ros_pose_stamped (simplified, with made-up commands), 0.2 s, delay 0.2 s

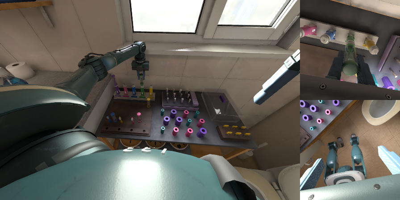R 328 -129 468, 0 0 -100, 0 -100 0, 110. L 587 421 185, 0 0 -100, 47 -88 0, 25. Base. Head 32 47. Camera 97 42 605, 58 36 -73, 53 -85 0
right_pose: {position: {x: 0.3280, y: -0.1290, z: 0.4675}, orientation: {x: -1.000, y: 0.000, z: 0.000, w: 0.000}}
right_gripper: {position: 0.1100}
left_pose: {position: {x: 0.5871, y: 0.4211, z: 0.1853}, orientation: {x: -0.971, y: -0.241, z: 0.000, w: 0.002}}
left_gripper: {position: 0.0252}
base: {forward: 0.0000, left: 0.0000, turn_left: 0.000}
head: {pan: 0.558, tilt: 0.816}

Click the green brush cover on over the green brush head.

right_pose: {position: {x: 0.3278, y: -0.1290, z: 0.4676}, orientation: {x: -1.000, y: 0.000, z: 0.000, w: 0.000}}
left_pose: {position: {x: 0.5867, y: 0.4217, z: 0.1641}, orientation: {x: -0.970, y: -0.241, z: -0.001, w: 0.002}}
left_gripper: {position: 0.0214}
base: {forward: 0.0002, left: 0.0001, turn_left: 0.000}
